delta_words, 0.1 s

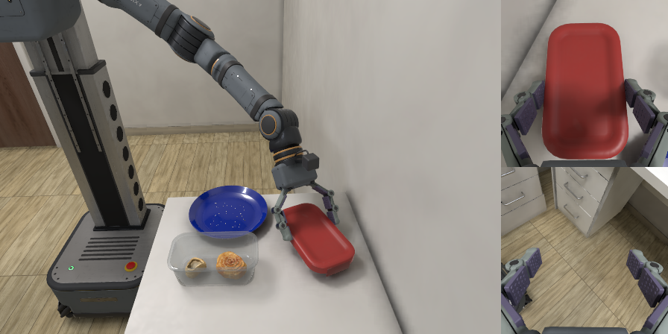R -879 422 487, 48 63 -61, -69 -16 -71, 106. L 108 473 464, 26 74 -63, -92 -1 -39, 97. Camera 509, -2 56 83, 100 3 0

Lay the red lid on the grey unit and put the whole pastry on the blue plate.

R right 0 tipaway 0 L right 1 down 16 cw 3 tipright 1 close 15
